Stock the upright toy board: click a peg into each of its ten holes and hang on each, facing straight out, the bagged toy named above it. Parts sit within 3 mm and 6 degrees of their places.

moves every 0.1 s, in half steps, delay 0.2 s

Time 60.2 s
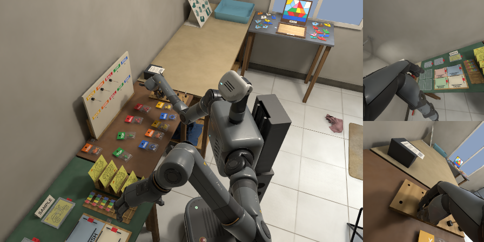C546 R465824625501600505550495586009t516533624i525559625m506558625r487552621e515787535 L470688342500600499599501513096t517513622i529394623m506393625r482393621e553707325

R500490500t501510497
R502476499i500494498m500495498
R505446496
R504420492504502502500
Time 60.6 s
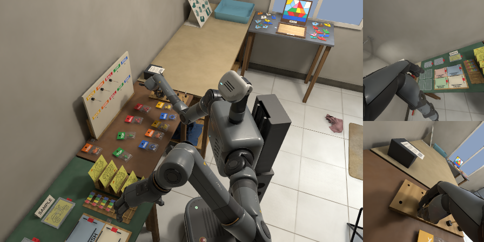C546 R465823625502600505550495586007t517536624i525560625m506558625r487552621e515787535 L470688342500600499599500513096t517513622i529394623m506393625r482393621e553707325

R492418483516504510500
R477430472530506522500t501511497i500494498e513522472
R465438466541508529500t502512496m500494497
R458444464544508532500t502513495i499493497
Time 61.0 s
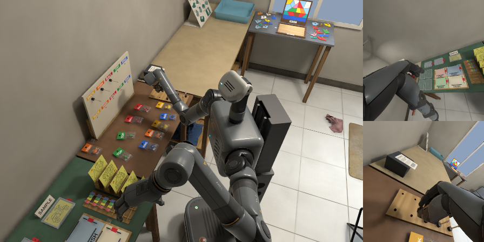C546 R464807623496599514552490585007t516535624i525560625m506558625r487553621e515788533 L471688342500600499599501513096t517513622i529394623m506393625r482393621e553707325

R454446462542504536500
R453444464541500539500t502513496
R454444465540498543500t501512497i499493498e534518485
R453446464538496544500t502513496e540514501
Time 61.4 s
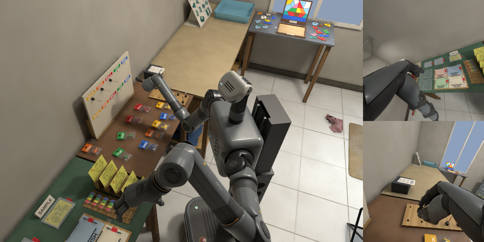C546 R454794616473586544560478577006t517536623i525560624m506557625r487553621e519793524 L470688341500600499599500513096t517513622i529394623m506393625r482393621e553707325

R452446467532490546500t501512496e541510513
R452446467526484548500t501510497i500494498e532508508
R452446467523482548500t501511497i499493498e523508497
R451446468522480549500t501510497i500494498e516506495
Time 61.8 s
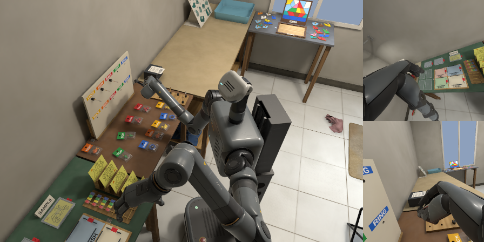C546 R444782610450561561563478574006t517536623i525560625m506557625r487553621e526796523 L470688341500600499599500513096t517513622i529394623m506393625r482393621e553707325

R451444471516476549500t501509498i500495499m500495498e518502509
R452446472511472548500t502511497e513500513
R454452478506470549500t502512496i499494498m500494497
R451458483505470545500t502513495i499493497
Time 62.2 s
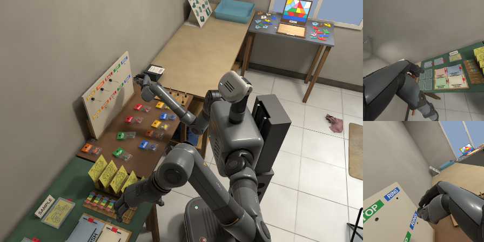C546 R431767602421524556556490582007t516535624i525560625m506557625r487553621e530797523 L470688341500600500599500513096t517513622i529394623m506393625r482393621e553707325

R445468496503480529500t501513496
R443480505502492512500
R450492512t501511497i500494498
R462498513t501510497i500495499
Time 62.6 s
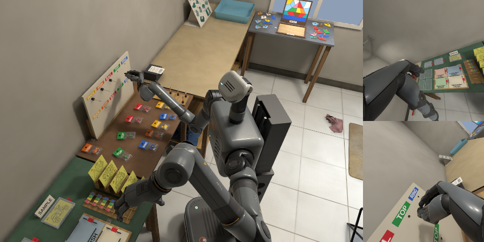C546 R419758599409500542542501591006t517536624i525560624m506557624r487553621e529796525 L471688342499600500599501513096t517513622i529394623m506393625r482393621e553707325

R481500508t501509497m500495498
R495498504
hold
hold
